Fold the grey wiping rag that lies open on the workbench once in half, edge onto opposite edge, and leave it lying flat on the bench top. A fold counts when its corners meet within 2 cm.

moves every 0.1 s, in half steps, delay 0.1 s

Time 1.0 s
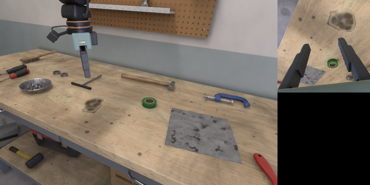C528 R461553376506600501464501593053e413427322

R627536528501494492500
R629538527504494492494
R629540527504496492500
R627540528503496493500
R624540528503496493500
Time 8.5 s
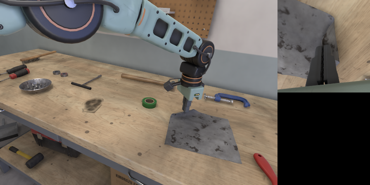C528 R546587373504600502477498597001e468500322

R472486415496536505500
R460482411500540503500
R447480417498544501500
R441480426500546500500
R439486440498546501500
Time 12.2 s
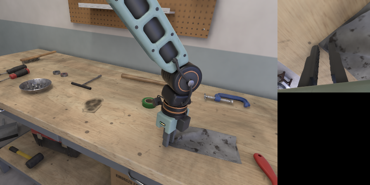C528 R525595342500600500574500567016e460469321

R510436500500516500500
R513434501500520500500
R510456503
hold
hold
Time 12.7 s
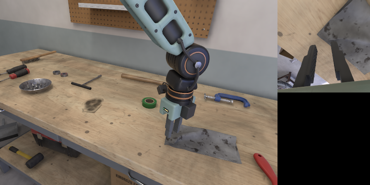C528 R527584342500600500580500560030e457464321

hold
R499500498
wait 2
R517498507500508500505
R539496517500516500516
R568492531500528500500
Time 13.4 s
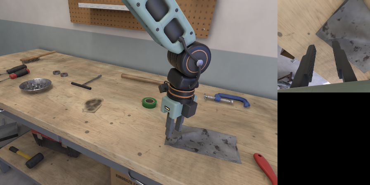C528 R528584343500600500581500558030e458464321

R585492541500536500500
R586498540500536500500
R573512534500532500500
R548522520502524499500
R526528513502518499500
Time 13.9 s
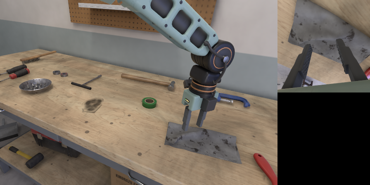C528 R546584350500600499593501537046e465482322

R509530506
R503532500
R503532498
R503526498
R502516499
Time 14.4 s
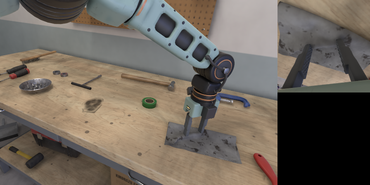C528 R547592351500600500595500531046e467492321

R502512499
hold
R497502502
hold
R497498502
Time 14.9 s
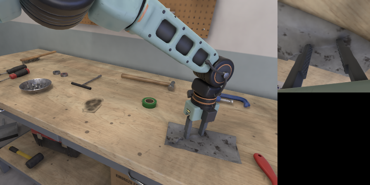C528 R548594351500600500595500531046e468494320

hold
R499494498
R499470498
R497440500500500500514
R489406495
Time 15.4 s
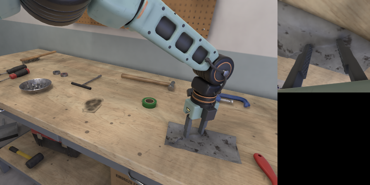C528 R548591351500600500595500531046e467492321

R476388487500500500530
R458384475
R441392468500500500531
R426412461
R420432456e436388499
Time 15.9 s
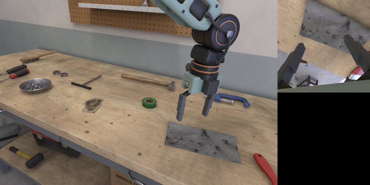C528 R540568347501600500595499531080e460469321

R428458460e444416497
R444478469e462444498
R467492481
hold
hold
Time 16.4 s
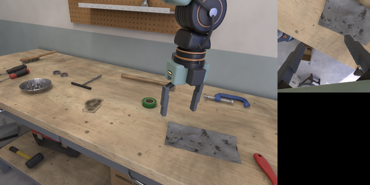C528 R528561340500600500595499531080e450451320

R500500500
R498500501
R498498501
hold
hold
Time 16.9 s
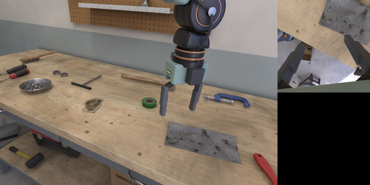C528 R527561341500600500595500531080e449451320

hold
hold
hold
hold
hold
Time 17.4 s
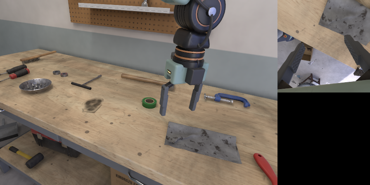C528 R527561341500600500595500531080e449451320

hold
hold
hold
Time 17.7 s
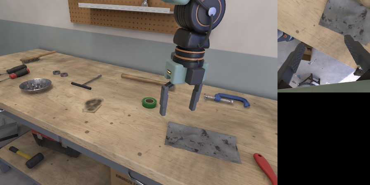C528 R527561341500600500595500531080e449451320

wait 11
R498498497
done
